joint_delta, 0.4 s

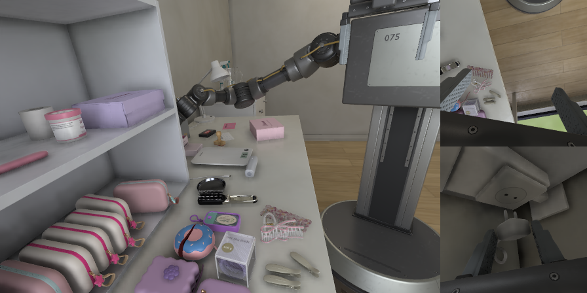R joints 19 62 0 76 -39 -22 4, 622 -704 95, 83 -20 -52, 33 -56 76, 48. L joints 151 -12 -131 89 -28 60 -156, 455 -50 342, 0 0 -100, 0 100 0, 110. Torso joints 553. Camera 995 17 368, -67 -64 -38, -65 75 -10

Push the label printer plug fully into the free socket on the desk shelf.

R522480496484510499506491 L500500500501500500500500
